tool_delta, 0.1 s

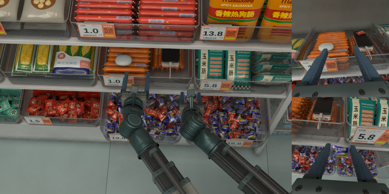R 131 1447 741, 5 61 79, 100 0 -7, 49. L -60 1376 787, 7 31 95, 100 -2 -6, 64. Camera 2168, -2 89 45, 100 2 0

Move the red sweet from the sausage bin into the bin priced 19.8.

R498551500500499500497 L500541511505499499500
